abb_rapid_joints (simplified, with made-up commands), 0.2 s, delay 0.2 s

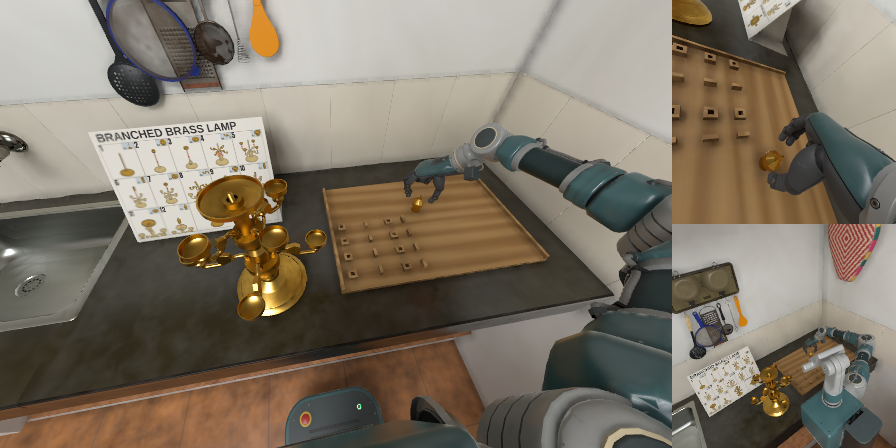R joints 89 68 -98 77 121 -55 -53, 578 -357 76, -1 1 -100, 64 77 0, 51, tips 15 14 125, 23 79 125, 6 80 125, -10 40 66, -21 39 59. Torso joints 722. Base. Head -10 50. Camera 129 -19 543, 63 -11 -77, -18 -98 0
MoveAbsJ [89.3,68.0,-98.4,76.9,121.0,-55.4,-52.5], v10, fine, tool0;
g_MoveTo 50.8;
Set_thumb [15.0,13.6,124.6];
Set_index [23.4,79.3,125.4];
Set_middle [6.3,79.6,125.4];
Set_ring [-9.5,40.0,65.7];
Set_little [-21.2,39.3,59.3];
Set_torso [721.8];
Set_base [0.0,0.0,0.0];
Set_head [-10.1,50.0];

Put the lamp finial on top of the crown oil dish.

MoveAbsJ [87.3,67.2,-100.5,75.8,123.0,-52.1,-55.3], v50, fine, tool0;
g_MoveTo 38.5;
Set_thumb [15.1,18.7,124.6];
Set_index [23.4,72.0,125.4];
Set_middle [6.3,72.2,125.4];
Set_ring [-9.6,40.1,66.0];
Set_little [-21.0,39.3,59.2];
Set_torso [722.8];
Set_base [-0.2,0.1,0.0];
